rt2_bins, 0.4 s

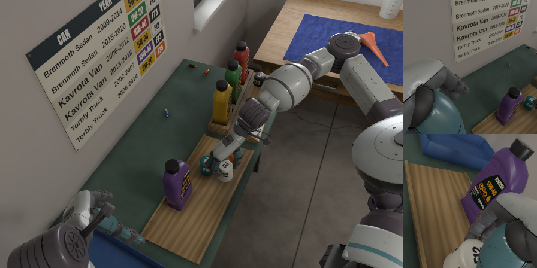R 637 13 100, -1 0 -100, 55 84 0, 48, tips 22 22 153, 30 90 154, 6 90 154. L 619 477 468, -19 -48 -86, -97 24 8, 119, tips 21 14 152, 30 -130 154, 6 -130 154. Camera 250 640 1132, 41 -52 -75, -82 -58 -4

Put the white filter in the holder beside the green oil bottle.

0 131 83 175 128 127 77 185 128 128 128 128 128 128 128 128 128 128 128 128 128 128 128 0 128 128 128 128 128 128 128 128 128
